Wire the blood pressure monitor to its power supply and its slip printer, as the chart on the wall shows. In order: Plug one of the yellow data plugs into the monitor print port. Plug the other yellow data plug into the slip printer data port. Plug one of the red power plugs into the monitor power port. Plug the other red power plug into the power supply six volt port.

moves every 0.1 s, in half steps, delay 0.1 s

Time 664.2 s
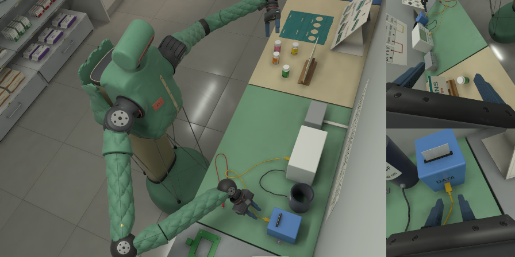C556 R513895381557575465447500415034e374842335 L560841620493563423464571561110e456867685

R439504528500538500500
R436504528500540500500e520528512
R434506530499540501500e522530512
R436506528499540501500e524528510
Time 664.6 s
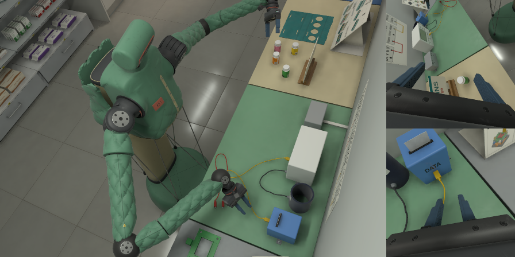C556 R502896387547575453429501430034e375846336 L560842620493563423464571561110e456867685

R437508530500538500500
R436506528500538500500
R434506530500540500500e529518511
R434506530500540500500e542494504
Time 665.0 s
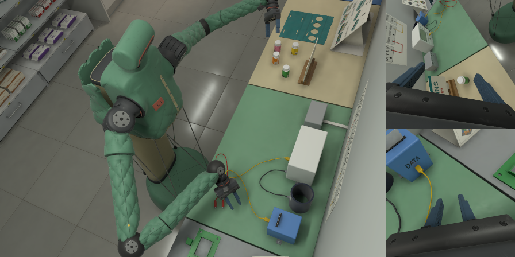C556 R489898393533575442413501451034e378852339 L560842620493563423464571561110e456867685

R436506531499538501500e550480500
R439506528499536501500e547482500
R449504524500532500500e551468498
R457504522501526501500e560440490
